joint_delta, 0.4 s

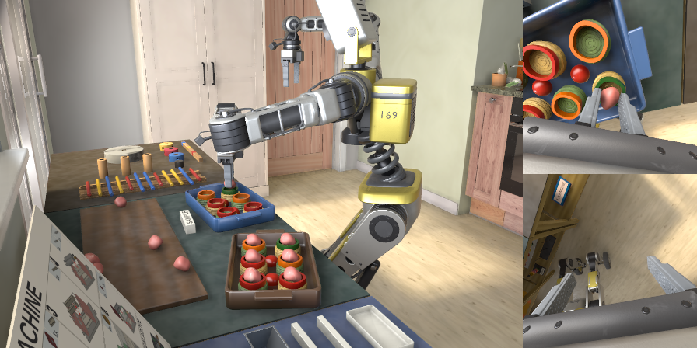R joints -10 128 28 110 -50 90 -147, 349 -307 311, 0 0 -100, 0 -100 0, 110. L joints 75 52 -83 118 -100 90 83, 380 190 63, 0 0 -100, 29 -96 0, 28. Torso joints 351. Base. Camera -219 1364 502, 37 -88 -30, -92 -38 -2

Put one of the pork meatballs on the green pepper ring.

L491499495497491491499499 B500500500
